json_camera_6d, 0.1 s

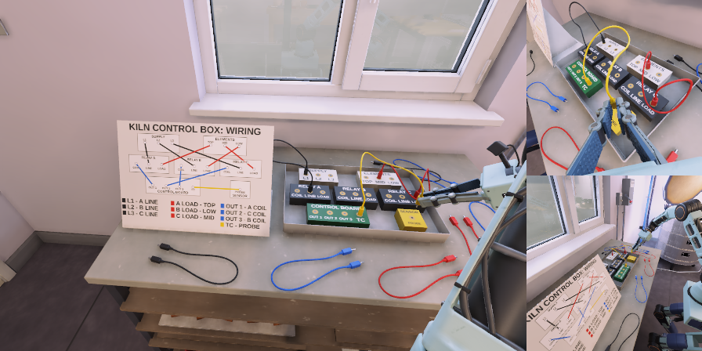R 430 60 671, -59 27 76, 57 -53 63, 11. Base. Camera 588, 0 -77 -63
{"arm": {"position": [0.430, 0.060, 0.671], "rotation": [-0.571, -0.806, -0.158, 0.566, -0.526, 0.635], "gripper": 0.011}, "base": [0.000, 0.000, 0.000]}

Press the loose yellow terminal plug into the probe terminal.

{"arm": {"position": [0.430, 0.080, 0.685], "rotation": [-0.548, -0.820, -0.169, 0.571, -0.513, 0.641], "gripper": 0.000}, "base": [0.000, 0.000, 0.000]}
